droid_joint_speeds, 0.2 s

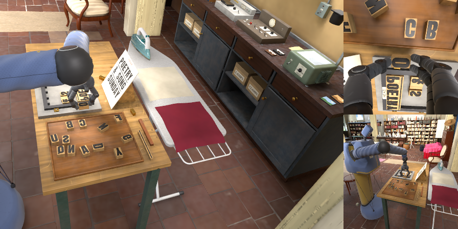R joints 108 22 -111 112 -71 10 -3, 675 -14 942, 0 0 -100, -100 -3 0, 46, tips 0 -35 176, 15 34 178, -15 34 178. Torso joints 678. Base. Camera 507 -1172 1917, 40 65 -64, 91 -37 18

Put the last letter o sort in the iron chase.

[0.09, -0.47, -0.01, 0.00, 0.16, 0.07, 0.48, 0.79, 0.000, 0.000, 0.000, 0.000, 0.000, 0.000, 0.000, 0.000, 0.000, -0.005, 0.000, 0.000, 0.00]
